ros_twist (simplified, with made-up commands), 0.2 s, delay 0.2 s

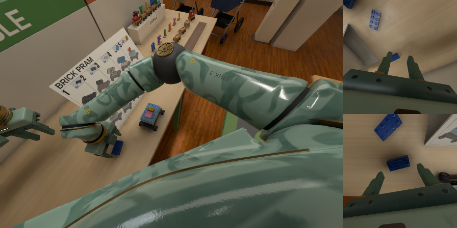R 322 159 63, -1 0 -100, 85 -52 -1, 84. L 421 361 152, 0 1 -100, -6 100 1, 39. Base. Camera 119 -24 555, 44 -18 -88, -38 -93 0

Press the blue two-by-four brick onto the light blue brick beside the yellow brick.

right_twist: {linear: {x: 0.000, y: 0.003, z: -0.003}, angular: {x: 0.00, y: 0.00, z: 0.00}}
right_gripper: {position: 0.086}
left_twist: {linear: {x: 0.000, y: 0.000, z: 0.000}, angular: {x: 0.00, y: 0.00, z: 0.00}}
left_gripper: {position: 0.039}
cmd_vel: {linear: {x: 0.000, y: 0.000}, angular: {z: 0.00}}
